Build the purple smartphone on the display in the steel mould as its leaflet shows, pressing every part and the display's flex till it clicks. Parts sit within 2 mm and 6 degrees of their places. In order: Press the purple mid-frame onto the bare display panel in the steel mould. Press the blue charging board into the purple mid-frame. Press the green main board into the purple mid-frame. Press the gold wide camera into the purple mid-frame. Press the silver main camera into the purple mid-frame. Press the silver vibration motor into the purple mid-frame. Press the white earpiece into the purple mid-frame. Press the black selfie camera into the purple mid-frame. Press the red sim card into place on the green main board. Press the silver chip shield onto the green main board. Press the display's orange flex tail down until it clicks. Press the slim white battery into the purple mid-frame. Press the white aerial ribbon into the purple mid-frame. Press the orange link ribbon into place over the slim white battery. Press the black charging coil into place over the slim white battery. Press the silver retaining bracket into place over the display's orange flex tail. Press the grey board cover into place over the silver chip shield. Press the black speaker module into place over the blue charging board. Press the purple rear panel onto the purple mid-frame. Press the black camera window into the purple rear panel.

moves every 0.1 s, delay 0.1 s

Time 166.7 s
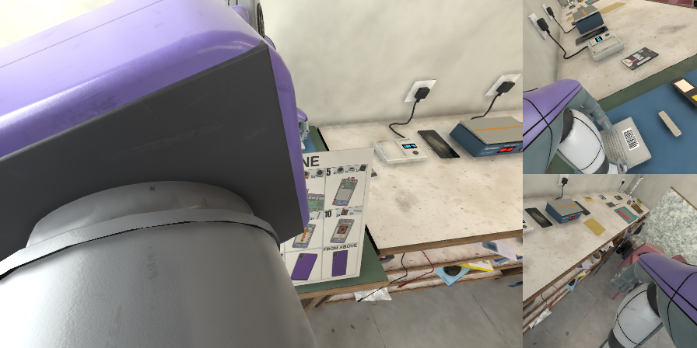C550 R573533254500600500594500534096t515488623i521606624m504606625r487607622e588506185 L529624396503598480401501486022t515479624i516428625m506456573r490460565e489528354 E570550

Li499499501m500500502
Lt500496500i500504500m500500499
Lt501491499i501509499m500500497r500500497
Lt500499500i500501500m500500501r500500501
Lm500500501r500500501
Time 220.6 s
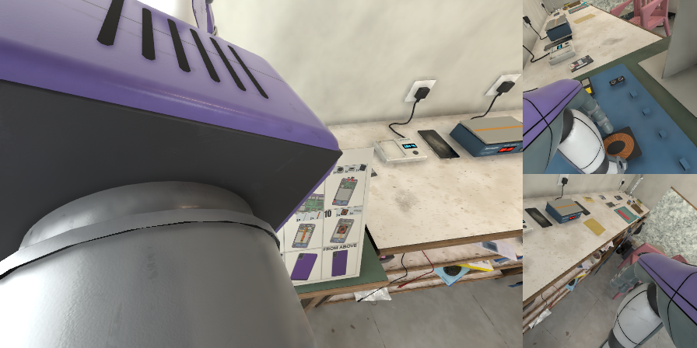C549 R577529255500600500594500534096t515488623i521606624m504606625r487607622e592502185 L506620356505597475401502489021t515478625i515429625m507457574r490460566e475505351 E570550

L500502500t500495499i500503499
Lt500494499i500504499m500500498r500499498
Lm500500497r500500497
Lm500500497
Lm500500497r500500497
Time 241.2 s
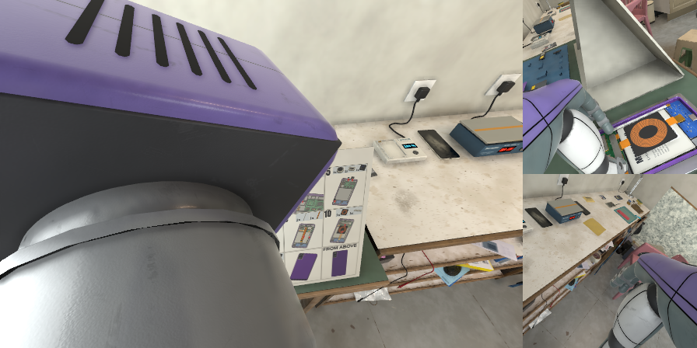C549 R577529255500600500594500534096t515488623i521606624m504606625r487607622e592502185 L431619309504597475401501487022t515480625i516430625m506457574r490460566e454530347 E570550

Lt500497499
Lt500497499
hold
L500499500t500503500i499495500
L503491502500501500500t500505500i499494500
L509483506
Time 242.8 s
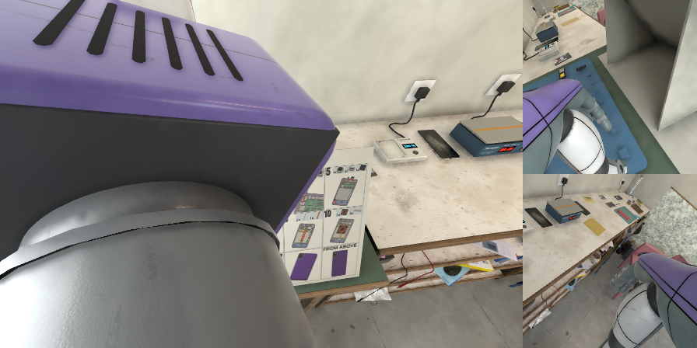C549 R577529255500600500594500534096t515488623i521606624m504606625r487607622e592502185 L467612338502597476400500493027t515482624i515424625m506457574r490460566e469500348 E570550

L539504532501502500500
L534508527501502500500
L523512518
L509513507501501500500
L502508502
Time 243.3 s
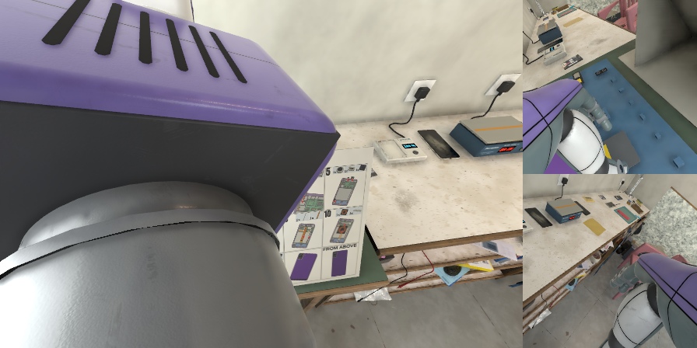C549 R577529255500600500594500534096t515488623i521606624m504606625r487607622e592502185 L486616353501597477400500497027t515482624i515424625m506457574r490460566e471500349 E570550

hold
hold
L499502500
L499505500
L500506500
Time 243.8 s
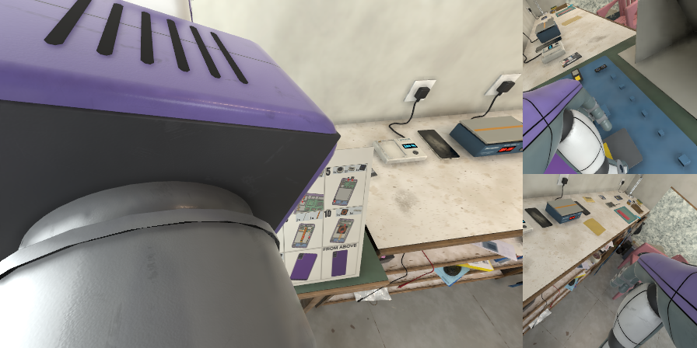C549 R577529255500600500594500534096t515488623i521606624m504606625r487607622e592502185 L486618353501597477400500497027t515482624i515424625m506457574r490460566e471502349 E570550

L500505500
L500504500
L500503500
hold
hold
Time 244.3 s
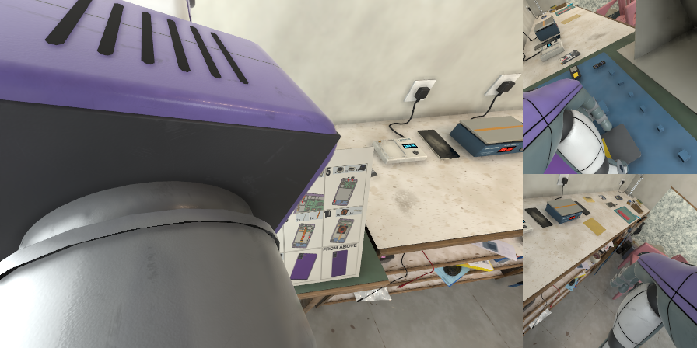C549 R577529255500600500594500534096t515488623i521606624m504606625r487607622e592502185 L486621353501597477400500497027t515482624i515424625m506457574r490460566e470505350 E570550

Lt500498500i500502500
Lt500496500m500500499r500500499
Li500503500m500499498r500500498
Lt500500501i500500501m500499500r500500501
Lt500498500i500502500m501500500r500500499
Lt500498500i500503500m500500499r500500499
Lt500497499i500504499m500500498r500500497
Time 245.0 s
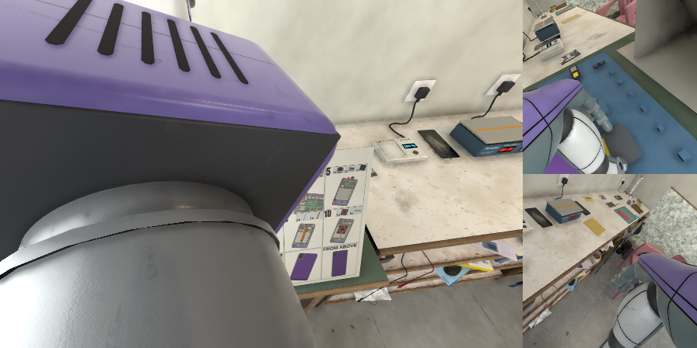C549 R577529255500600500594500534096t515488623i521606624m504606625r487607622e592502185 L486621353501597478400500498023t515479625i515425626m506456573r490460566e470505350 E570550

Lt500497500i500503500m500500498
Lm500500498r500499498
hold
hold
hold
L500499500
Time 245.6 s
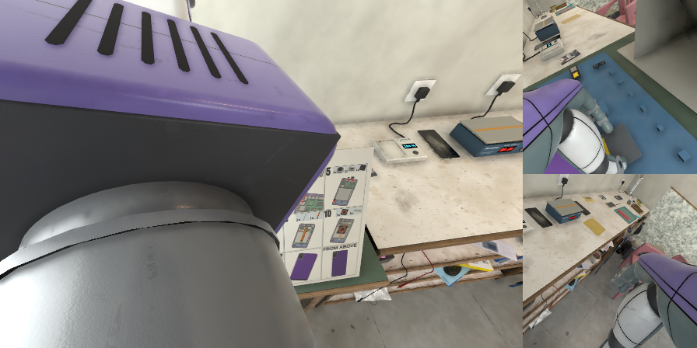C549 R577529255500600500594500534096t515488623i521606624m504606625r487607622e592502185 L486621353501597478400500497021t515478625i515428626m506457570r490459562e470505350 E570550

L500498500
L500495500
L500492500
L500489500
L500488500
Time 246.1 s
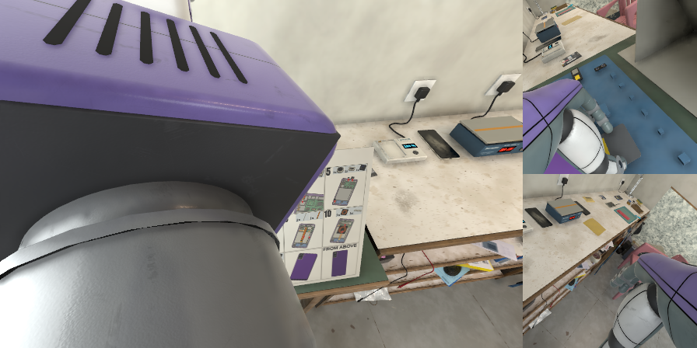C549 R577529255500600500594500534096t515488623i521606624m504606625r487607622e592502185 L486618353501597478400501497021t515478625i515428626m506457570r490459562e470503349 E570550

L500493500
hold
L500500500
hold
L500499500
L497495498
L493492495
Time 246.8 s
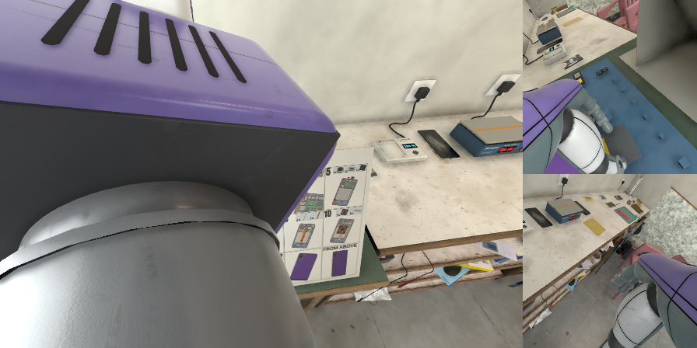C549 R577529255500600500594500534096t515488623i521606624m504606625r487607622e592502185 L486615353501597478400500497021t515478625i515428626m506457570r490459562e472500348 E570550

L486493489
L478496484
L475498483
L475499482
L475500481
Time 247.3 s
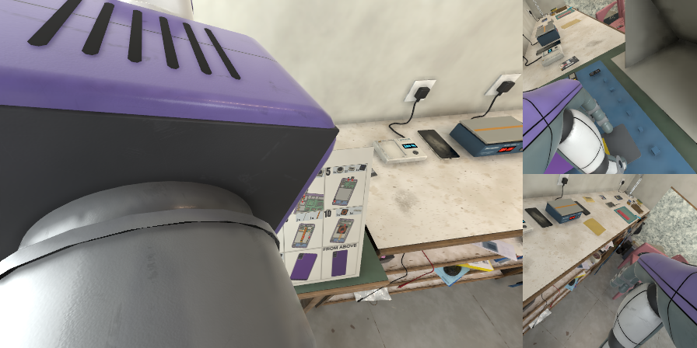C549 R577529255500600500594500534096t515488623i521606624m504606625r487607622e592502185 L477612347501597478400501497021t515478625i515428626m506457570r490459562e470497347 E570550

L476500482
L476500482500499500500
L475501482
L475501482
L475500482
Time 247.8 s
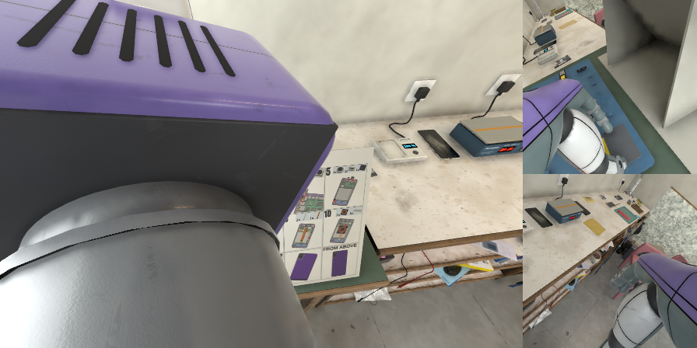C549 R577529255500600500594500534096t515488623i521606624m504606625r487607622e592502185 L464612337502598478400501496021t515478625i515428626m506457570r490459562e467500348 E570550

L475500482
L475500481
L474500481
L475501482
L475501482
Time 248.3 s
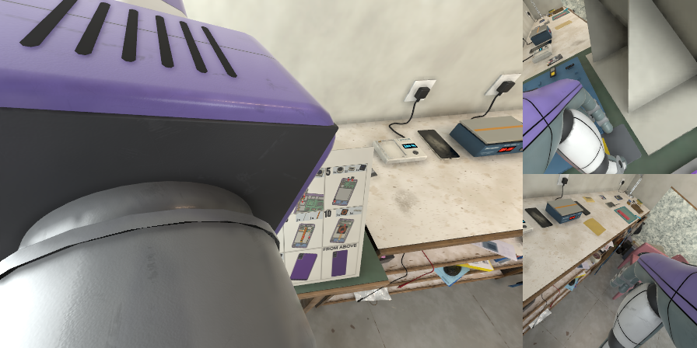C549 R577529255500600500594500534096t515488623i521606624m504606625r487607622e592502185 L450612327502598478400501496020t515477625i515428626m506457570r490459562e463506348 E570550

L475501482
L475501482
L476503483
L478507484
L481511486
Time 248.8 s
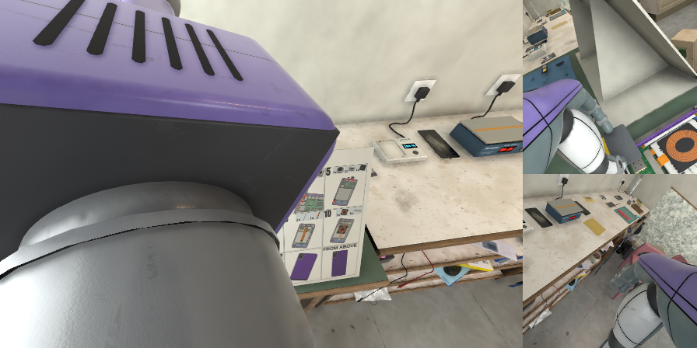C549 R577529255500600500594500534096t515488623i521606624m504606625r487607622e592502185 L436613317502598478400501497020t515477625i515428626m506457570r490459562e459517349 E570550

L489512491
L496510497500499500500
hold
L500501500
L500500500500500501500
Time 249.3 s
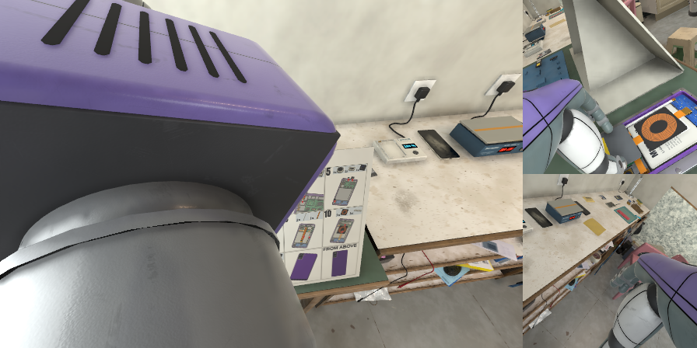C549 R577529255500600500594500534096t515488623i521606624m504606625r487607622e592502185 L431618313502597478400501496020t515477625i515428626m506457570r490459562e455526348 E570550

hold
hold
L500502501498500500500
L500503502497500500500
L500503501
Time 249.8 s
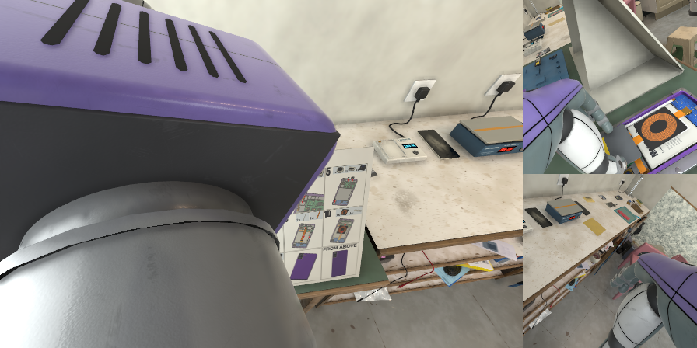C549 R577529255500600500594500534096t515488623i521606624m504606625r487607622e592502185 L431618313501597477400500496020t515477625i515428626m506457570r490459562e455526348 E570550

L500503500
L500503500
L500502500
hold
hold
hold
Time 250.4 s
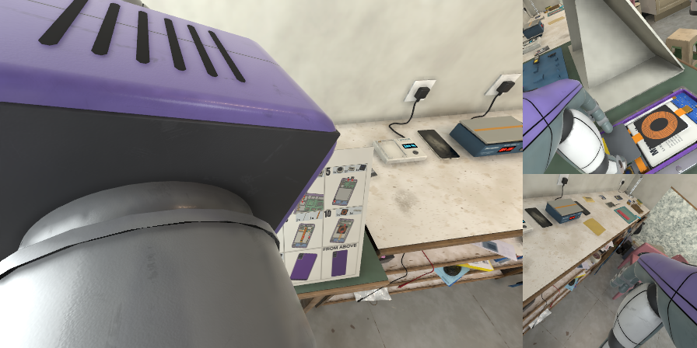C549 R577529255500600500594500534096t515488623i521606624m504606625r487607622e592502185 L431619313501597475400500496020t515477625i515427626m506457570r490459562e455526348 E570550

L500500500
Lt500500499i500502499m500500501r500501501
Lt500503500i500499500m500500502r500501503
Lt500505500i500497500m500501503r500501504
Lt500505500m500500502
Lt500504500i500497500m500500502
Li500497500m500499502
hold
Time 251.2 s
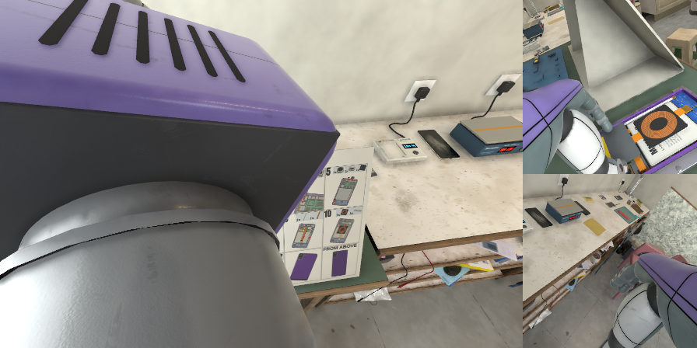C549 R577529255500600500594500534096t515488623i521606624m504606625r487607622e592502185 L431619313501597475400500496026t515482624i515426625m506457573r490460566e455526348 E570550

hold
Li500497500
hold
L500499500
Li500497500
L500498500
L500497500i500501500
hold
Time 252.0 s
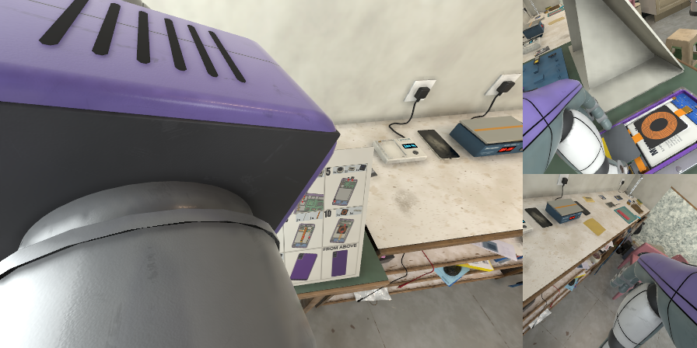C549 R577529255500600500594500534096t515488623i521606624m504606625r487607622e592502185 L431619313502597475400500496028t515483624i515422625m506456574r490460566e455526348 E570550

Lt500499500
hold
hold
L505491502t500506500i500494500
L513483506t500509500i500491500
L529485513
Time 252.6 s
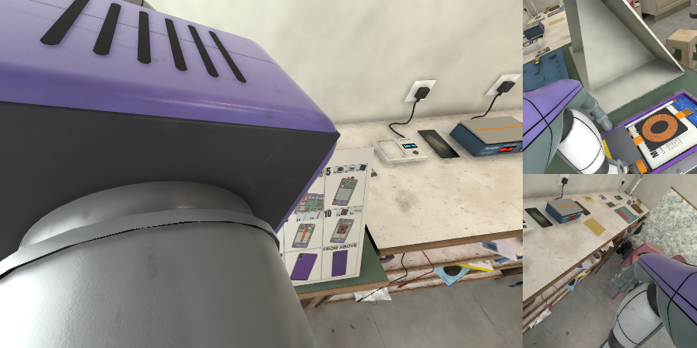C549 R577529255500600500594500534096t515488623i521606624m504606625r487607622e592502185 L431617313501597475400500496028t515483624i515423625m506456574r490460566e456524348 E570550

L543491519499499499500i500496500
L550496523
L550499523499498500500
L549499522
L550499523
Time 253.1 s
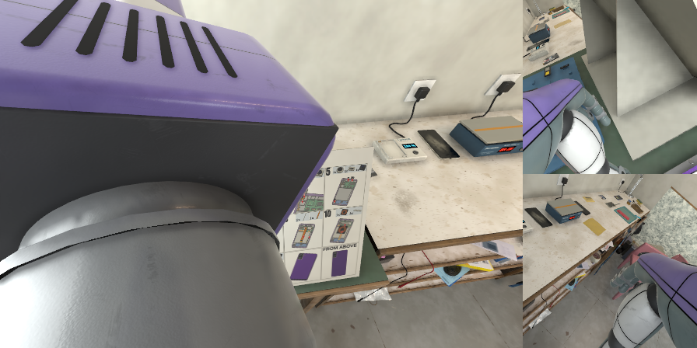C549 R577529255500600500594500534096t515488623i521606624m504606625r487607622e592502185 L454612323502597474400500494040t515491624i515415625m506456574r490460566e464505348 E570550

L550500522500499500500
L551500523
L550499523500498499500
L551499523
L551500523
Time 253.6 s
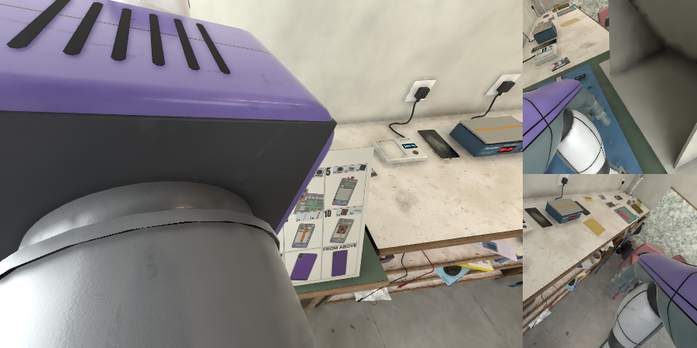C549 R577529255500600500594500534096t515488623i521606624m504606625r487607622e592502185 L481612336502596474400500492040t515491624i515415625m506456574r490460566e469496346 E570550

L550500523500499500500
L549499523500498500500e512502503
L550499523e513504504
L550500523500498499500e513507505
L550500522
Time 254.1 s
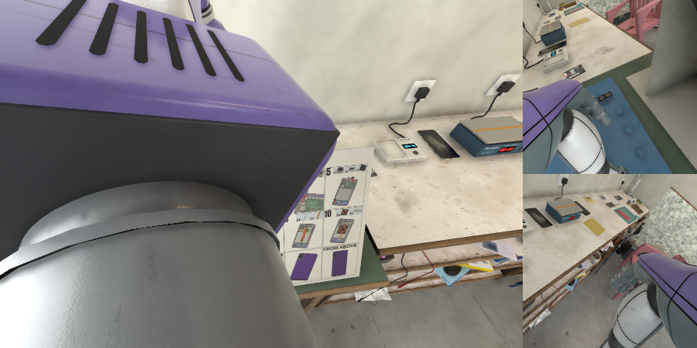C549 R577529255500600500594500534096t515488623i521606624m504606625r487607622e592502185 L509612348502596473401500490040t515491624i515415625m506456574r490460566e476496348 E570550

L551500523
L550501523500499500500
L547503522500498500500e529512504
L543506520
L529511513
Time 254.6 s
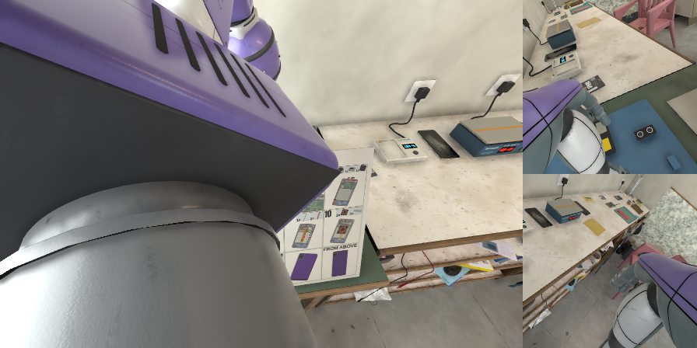C550 R573533254500600500594500534096t515488623i521606624m504606625r487607622e588506185 L532617360503596472401499488040t515491624i515415625m506456574r490460566e484506350 E570550

L512513506
L503508502501499499500
hold
hold
hold
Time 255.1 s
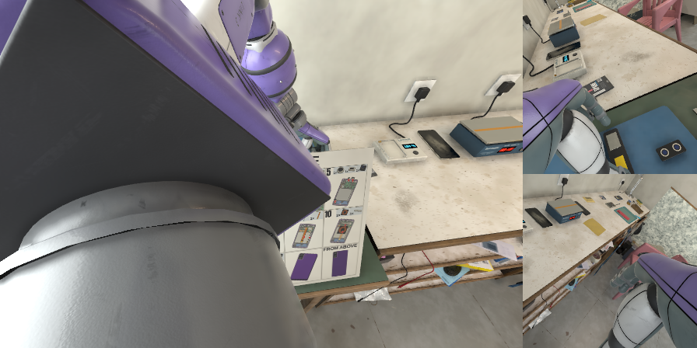C550 R576538255500600500594500534096t515488623i521606624m504606625r487607622e592511186 L543626365504596473401500486040t515491624i515415625m506456574r490460566e492517352 E570550

L500503500
L500505499
L500505499
L499505500
L499504500
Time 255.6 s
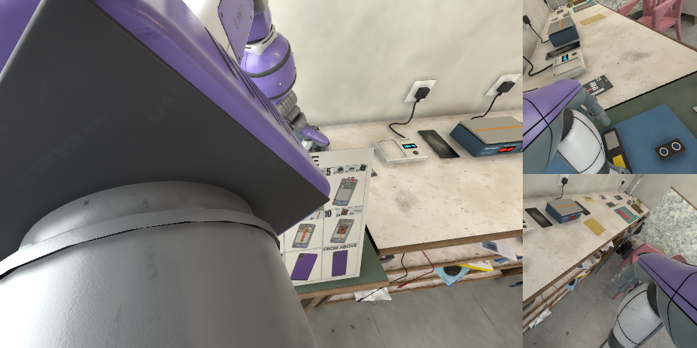C550 R573533254500600500594500534096t515488623i521606624m504606625r487607622e588506185 L541622364504596473401500487040t515491624i515415625m506456574r490460566e489513352 E570550

L500503500
hold
hold
Lt500496500i500503500
Li500504500
Lt500493500i500506500m500500497r500500497
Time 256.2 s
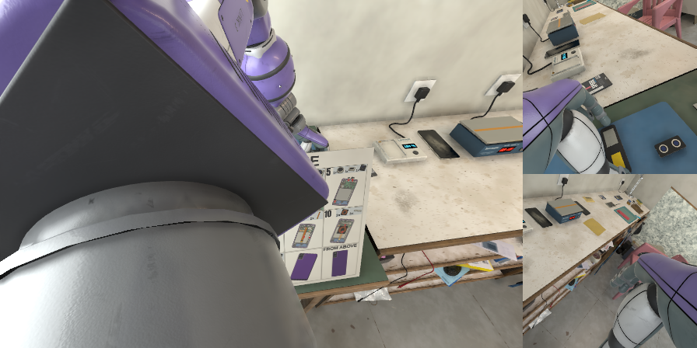C550 R576535253500600500594500535096t515488623i521606624m504606625r487607622e592509183 L543627362504596473401500486039t515490624i515415625m506456574r490460566e492517350 E570550

Lt500499500i500501500m500501500r500499500
Lt500496500i500505500m500500499r500500499
Lt501500500i500502500m500500502r500500502
Lt500498500i500503500m500500501r500500501
Lt500495500i500506500m500500498r500500498
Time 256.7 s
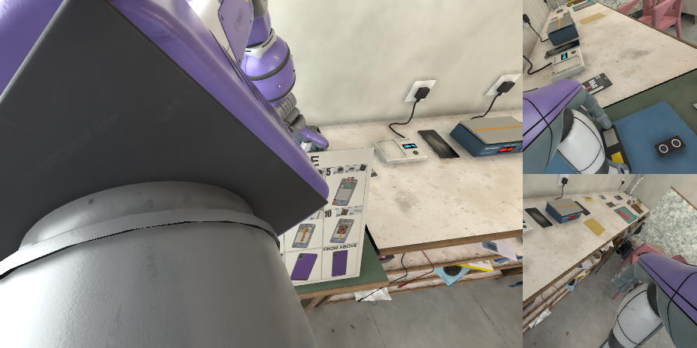C550 R576535253500600500594500535096t515488623i521606624m504606625r487607622e592509183 L543627362504596473401500486032t515486624i515421625m506457573r490460565e492517350 E570550

hold
Lm500500497r500500497
Lm500500497r500500497
Lm500500497r500500497
Lm500500497r500500497
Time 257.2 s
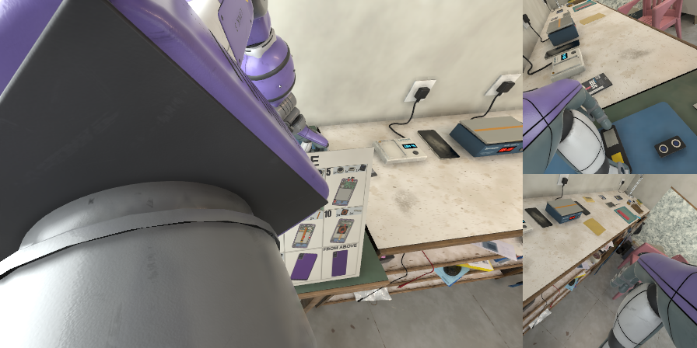C550 R573533254500600500594500534096t515488623i521606624m504606625r487607622e588506185 L541624364504596473401500487032t515486625i515421626m506456570r490460562e489514352 E570550

hold
Lm500499498r500499498
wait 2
L500499500
L500498500
L500495500
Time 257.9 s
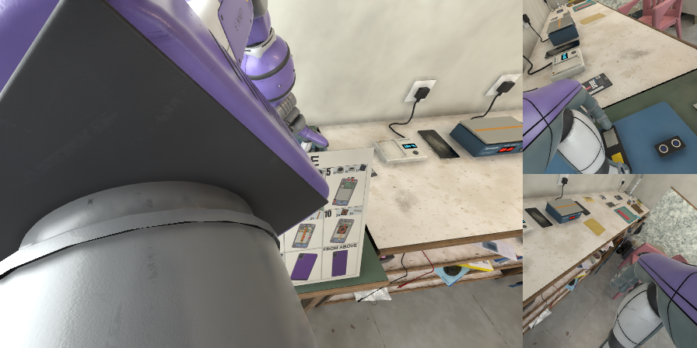C549 R577529255500600500594500534096t515488623i521606624m504606625r487607622e592502185 L545620364504596473401500487033t515486625i515421626m506455567r490459559e493511352 E570550

L500492500
L501489500
L500488500
L500492500
hold
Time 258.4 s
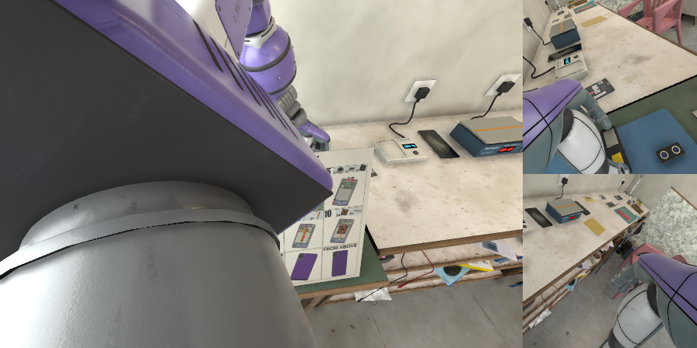C550 R576535253500600500594500535096t515488623i521606624m504606625r487607622e592509183 L543621362504596473401500486033t515486625i515421626m506455567r490459559e492513349 E570550

hold
hold
L492496496
L481492492
L466493486
L455497482e473487496
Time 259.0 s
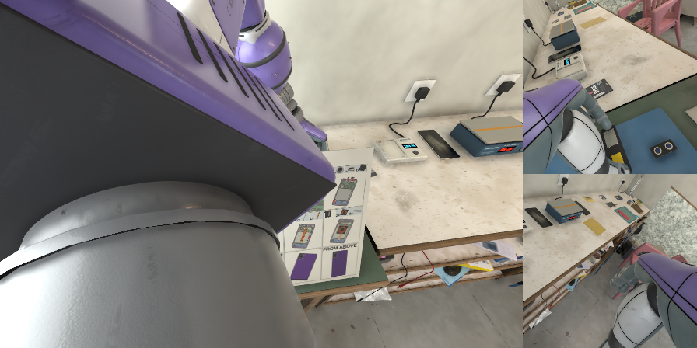C549 R577529255500600500594500534096t515488623i521606624m504606625r487607622e592502185 L540613362504596473401500486033t515486625i515421626m506455567r490459559e489503351 E570550

L450499478
L450500479
L451500479
L450500479499501501500
L450500479
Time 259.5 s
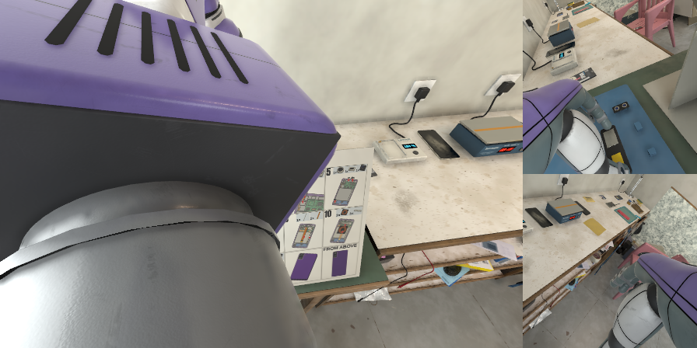C550 R576538255500600500594500534096t515488623i521606624m504606625r487607622e591511186 L513621352504596473401501486033t515486625i515421626m506455567r490459559e473506348 E570550

L450501479
L451501479e494499498
L449501479e496502500
L450500479
L451500479
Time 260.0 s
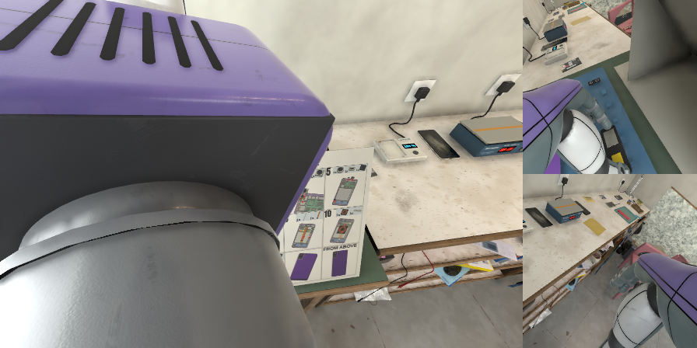C549 R577529255500600500594500534096t515488623i521606624m504606625r487607622e592502185 L486612340504596473401500487033t515486625i515421626m506455567r490459559e469495346 E570550

L449501479
L450501480
L450501479
L450501477
L454500473
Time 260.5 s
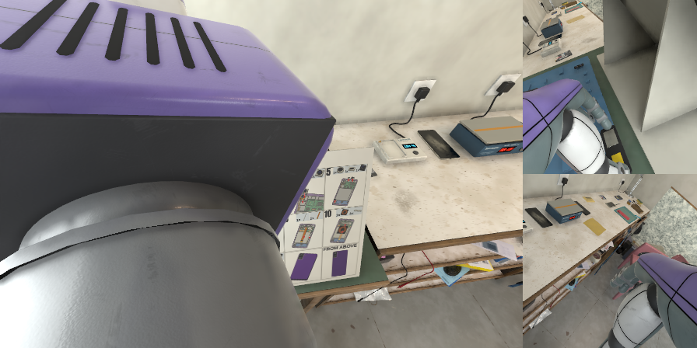C549 R577529255500600500594500534096t515488623i521606624m504606625r487607622e592502185 L459612328504596473401500487033t515486625i515421626m506455567r490459559e464503348 E570550

L458500469
L466501461
L475501454
L483500450
L489501448500501500500
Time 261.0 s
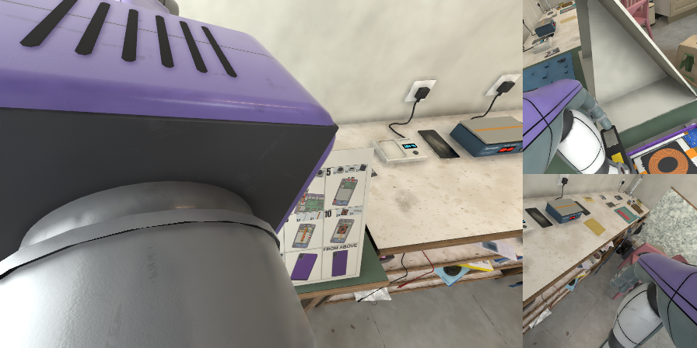C550 R576538255500600500594500534096t515488623i521606624m504606625r487607622e592511186 L437621309504596473401500487033t515486625i515421626m506455567r490459559e456527349 E570550

L492505448
L493508454
L495512470
L498513488
L500509497
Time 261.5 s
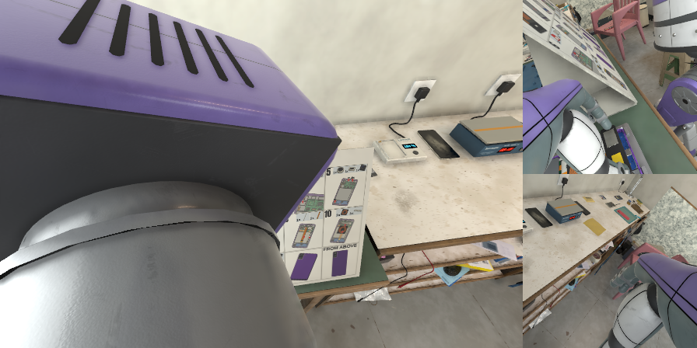C550 R576538255500600500594500534096t515488623i521606624m504606625r487607622e592511186 L432624285504596473401500487033t515486625i515421626m506455567r490459559e449547345 E570550

L501503500
hold
hold
L500501500
L500503500
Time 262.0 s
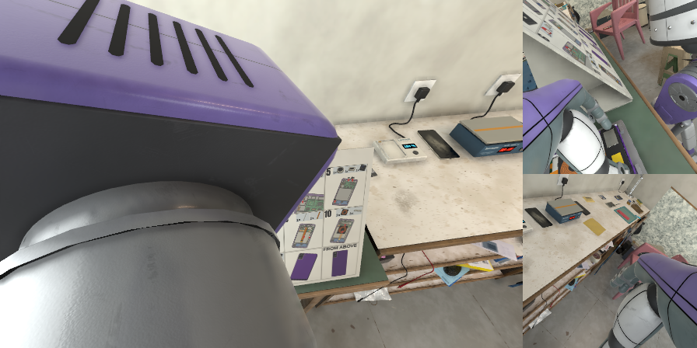C549 R577529255500600500594500534096t515488623i521606624m504606625r487607622e592502185 L433618283504596473401500488033t515486625i515421626m506455567r490459559e450540344 E570550

L500503500
L500503500
L500503500
L500502500i501505499
Lt501497499i501503499m500501501r500500502
